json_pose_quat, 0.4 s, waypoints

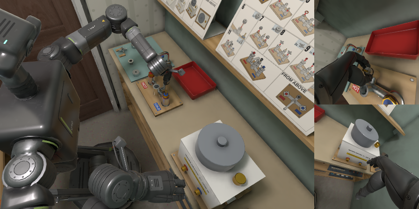R 363 -294 237, 0 0 -100, 100 0 0, 96, tips 15 -12 123, 21 106 124, 4 106 125, -13 107 122, -28 104 102. L 496 248 93, -1 0 -100, -45 -89 0, 22, tips 16 -27 124, 24 -63 125, 6 -65 125, -10 -40 60, -21 -40 54. Base. Camera 347 -406 834, 8 56 -82, 99 -17 -2
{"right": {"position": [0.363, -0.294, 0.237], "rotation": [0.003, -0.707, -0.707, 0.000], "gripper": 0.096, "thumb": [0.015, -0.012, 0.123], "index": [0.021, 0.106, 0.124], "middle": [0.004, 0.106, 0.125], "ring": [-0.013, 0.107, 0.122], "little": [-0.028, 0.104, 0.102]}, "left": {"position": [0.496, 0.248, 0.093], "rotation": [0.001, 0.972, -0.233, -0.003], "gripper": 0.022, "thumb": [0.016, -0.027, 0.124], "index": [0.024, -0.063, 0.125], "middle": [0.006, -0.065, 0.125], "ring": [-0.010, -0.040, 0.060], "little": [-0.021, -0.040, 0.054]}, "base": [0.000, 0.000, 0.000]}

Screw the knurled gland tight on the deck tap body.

{"right": {"position": [0.362, -0.293, 0.237]}, "left": {"position": [0.495, 0.247, 0.094], "rotation": [0.001, 0.778, -0.628, -0.002], "gripper": 0.007, "thumb": [0.016, -0.051, 0.116], "index": [0.022, -0.053, 0.122], "middle": [0.006, -0.055, 0.121], "ring": [-0.010, -0.041, 0.058], "little": [-0.021, -0.040, 0.052]}}
